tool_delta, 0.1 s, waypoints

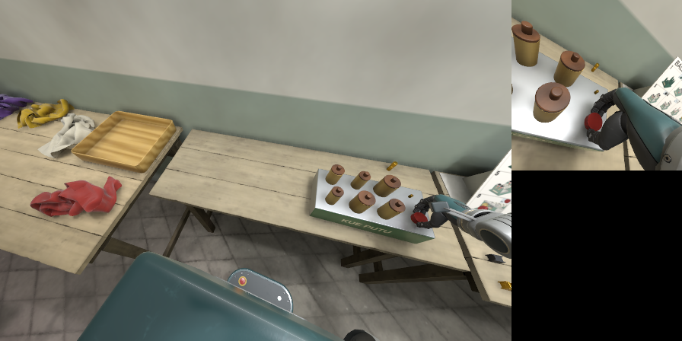R 508 516 182, -1 100 0, 47 0 88, 28, tips 14 23 124, 24 66 125, 6 66 125, -10 43 56, -22 42 51. Base. Camera 619, 0 82 57, 100 0 0

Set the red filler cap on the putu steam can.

R499499504500500591485t502519495i499492498m500490496r500499500l501500500 B500499500
